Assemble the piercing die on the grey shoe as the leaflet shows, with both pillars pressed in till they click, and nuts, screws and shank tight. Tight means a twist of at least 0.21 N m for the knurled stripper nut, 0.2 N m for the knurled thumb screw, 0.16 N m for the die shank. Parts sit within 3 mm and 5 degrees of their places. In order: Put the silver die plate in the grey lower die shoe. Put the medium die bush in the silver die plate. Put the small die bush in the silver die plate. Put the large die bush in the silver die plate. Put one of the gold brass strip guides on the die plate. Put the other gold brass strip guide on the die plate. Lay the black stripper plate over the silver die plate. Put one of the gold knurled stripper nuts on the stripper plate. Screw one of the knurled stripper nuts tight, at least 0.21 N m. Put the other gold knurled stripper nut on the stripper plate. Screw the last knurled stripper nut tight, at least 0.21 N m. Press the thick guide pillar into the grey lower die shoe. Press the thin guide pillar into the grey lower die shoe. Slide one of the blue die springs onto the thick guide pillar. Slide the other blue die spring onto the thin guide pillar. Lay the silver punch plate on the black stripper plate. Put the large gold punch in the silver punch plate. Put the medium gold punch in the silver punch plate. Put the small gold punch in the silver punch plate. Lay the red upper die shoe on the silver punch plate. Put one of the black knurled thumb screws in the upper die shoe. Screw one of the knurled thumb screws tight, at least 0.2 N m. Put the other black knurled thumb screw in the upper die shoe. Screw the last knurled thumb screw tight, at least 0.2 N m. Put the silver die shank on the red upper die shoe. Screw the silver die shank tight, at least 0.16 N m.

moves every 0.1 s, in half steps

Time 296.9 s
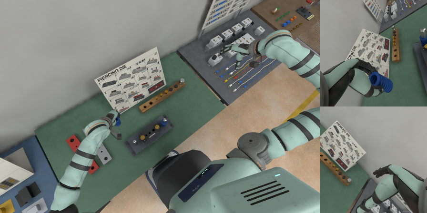C568 R591635360500600500440500580080t513490603i520589604m505590605e658598290 L460689301498600501480500402031t512483604i521440605m504439605e433647208

L575508419498524498500e492500458
L573514421498524496500
L565520429498520496500
L555526438498516498500
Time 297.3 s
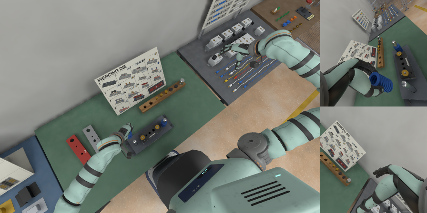C568 R591635360500600500440500580080t513490603i520589604m505590605e658598290 L476693284499600501464500407031t512483604i521440606m504439605e431648199

L536528458498510498500
L520526476
L510514488
L502502496500502500500
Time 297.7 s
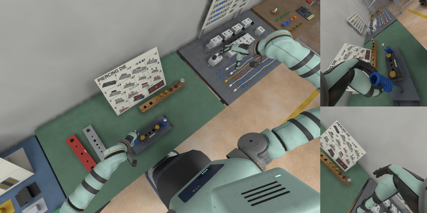C568 R591635360500600500440500580080t513490603i520589604m505590605e658598291 L481698279500600500460500408031t512483604i521440606m504439605e431651196

L500498498
hold
hold
L502498500
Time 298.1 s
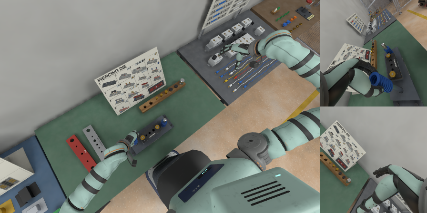C568 R591635360500600500440500580080t513490603i520589604m505590605e658598290 L481698279500600500459500409031t512483604i521440606m504439605e431651196

L502500502
L502504500
L502510498t502487497i498507498m501507498
L500516498
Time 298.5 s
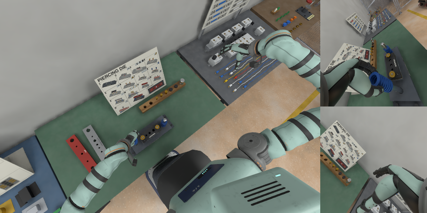C568 R591635360500600500440500580080t513490603i520589604m505590605e658598290 L481700279500600500459500409031t512483604i521440605m505439605e432652196

L500522496
L502534496
L500544496
L500550496
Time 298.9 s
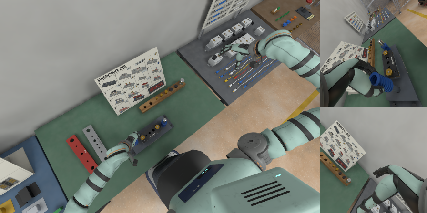C568 R591635360500600500440500580080t513490603i520589604m505590605e658598290 L481708279500600500459500409031t513483604i520440605m505439605e433657196

L500550498
L500548498
L502548496
L500546496
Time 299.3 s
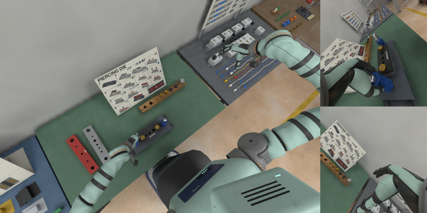C568 R591635360500600500440500580080t513490603i520589604m505590605e658598290 L481720279500600500459500409031t513483604i520440605m505439605e435665195

L500538498
L500526498
L500514498
hold
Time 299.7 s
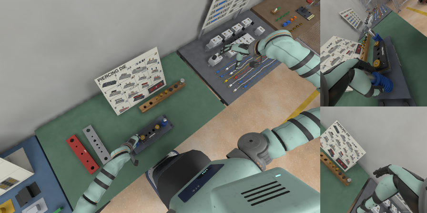C568 R591635360500600500440500580080t513490603i520589604m505590605e658598290 L481727279500600500459500409031t513483604i520440605m505439605e437669195

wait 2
Lt500489498i499505499m500505499
Lt500496500i500502500m500502500
L500498498t500501500i500499500m500499500
Lt500501500i500499500m500499500
Lt500502500i500498500m500498500
Lt500502500i500497500m500497500
Lt500505500i500493500m500494500
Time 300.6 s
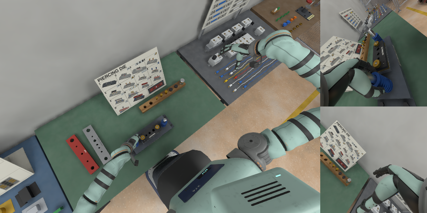C568 R591635360500600500440500580080t513490603i520589604m505590605e658598291 L481727279500600500459500409037t513487605i520437605m505436605e437669195

Lt500504500
hold
L500494498i500498500
L500484498m500499500
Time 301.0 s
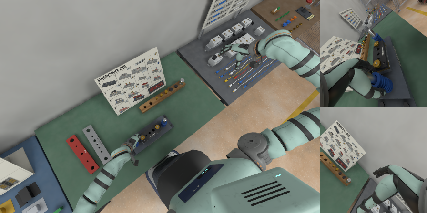C568 R591635360500600500440500580080t513490603i520589604m505590605e658598290 L481727279500600500459500409046t513490605i520432605m505432605e437669195

L500470498
L500450498
L500432498
L500428496
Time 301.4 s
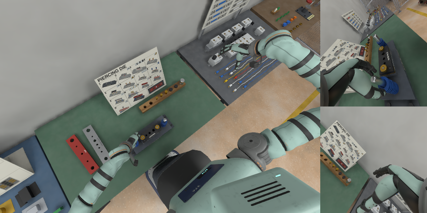C568 R591635360500600500440500580080t513490603i520589604m505590605e658598290 L481715279500600500459500409046t513490605i520432605m505431605e434663195

L500432496
L502446498
L500464498
L500480498
